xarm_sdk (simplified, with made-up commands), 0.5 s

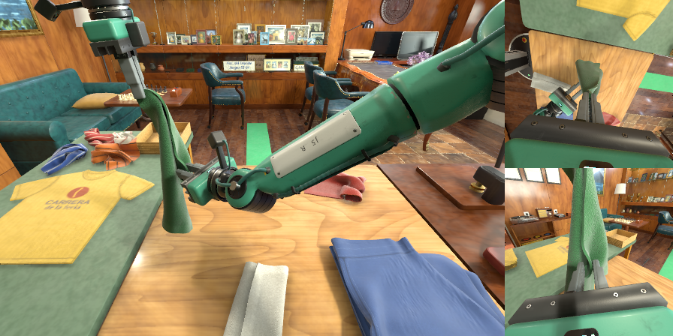R 600 155 1031, 64 74 -21, 77 -62 17, 17. L 612 223 1210, 4 -10 -99, 100 1 4, 3. Base. Head 0 32. Camera 145 1 1325, 85 0 -53, 0 -100 0
right.set_servo_cartesian([600.0, 155.4, 1031.4, 140.9, -74.5, 89.3])
right.set_gripper_position(132)
left.set_servo_cartesian([612.3, 222.9, 1210.0, 177.6, 5.7, 90.2])
left.set_gripper_position(21)
base.move(0.0, 0.0, 0.0)
head.move(-0.1, 31.9)

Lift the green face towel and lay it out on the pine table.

right.set_servo_cartesian([601.5, 157.1, 1030.8, 140.8, -74.5, 89.4])
right.set_gripper_position(109)
left.set_servo_cartesian([612.4, 222.8, 1210.2, 177.6, 5.7, 90.2])
left.set_gripper_position(0)
base.move(0.0, 0.2, 0.0)
